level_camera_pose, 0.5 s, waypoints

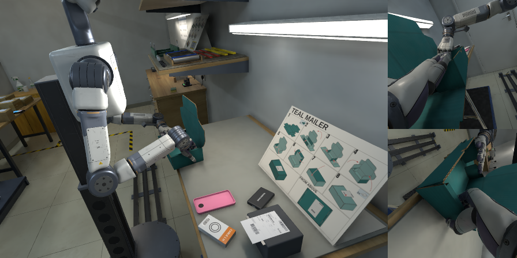R -76 602 868, 44 90 9, -36 8 93, 14, tips 14 31 123, 21 60 123, 4 60 124, -12 61 120, -28 62 109. L -220 617 1044, 17 77 -61, -49 60 63, 28, tips 48 -106 74, 27 -143 97, 4 -154 102, -18 -146 96, -39 -122 86. Base. Camera 1540, -5 45 89, 99 11 0
R481650467544590509464508593014t500500500i500500500m500500500r500500500l500500500 L445654511517577439451560563028t500500500i500500500m500500500r500500500l500500500 B500500500

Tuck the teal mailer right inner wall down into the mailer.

R481651467544590504464514592018t501495502i500503503m500496501r500497501l500496500 L445657512515577438449559562029t500501502r499500500l496498493
